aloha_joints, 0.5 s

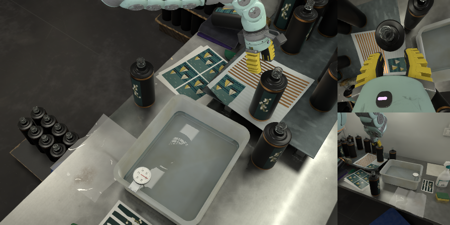R joints -36 16 -29 7 129 25 47, 386 486 296, 30 30 -91, 65 -76 -3, 45. Torso joints 818. Camera 1008 114 1023, -55 8 -83, 13 99 0
[-0.628, 0.284, -0.512, 0.123, 2.257, 0.432, 0.814, 0.51, 0.818]

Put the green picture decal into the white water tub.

[-0.500, 0.088, -0.644, 0.257, 1.993, 0.424, 0.306, 0.50, 0.818]
